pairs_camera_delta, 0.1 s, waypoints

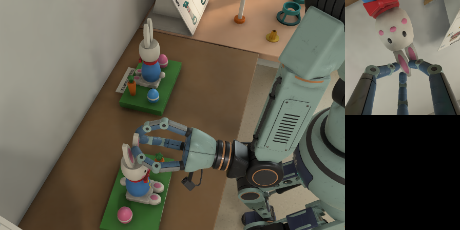R -63 49 702, -98 -19 -1, 1 -1 -100, 20, tips 0 -15 145, 21 11 146, -13 9 145. Base. Camera 807, 0 -61 -79

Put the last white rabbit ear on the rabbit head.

position x=-2 y=+4 z=+5 rotation rx=-0.5 ry=+2.4 rz=-1.8 grip=-15 thumb thumb_x=+1 thumb_y=+4 thumb_z=-2 index index_x=-18 index_y=-10 index_z=-9 middle middle_x=+6 middle_y=+3 middle_z=-2 | base forward=-1 left=+0 turn_left=+0.0
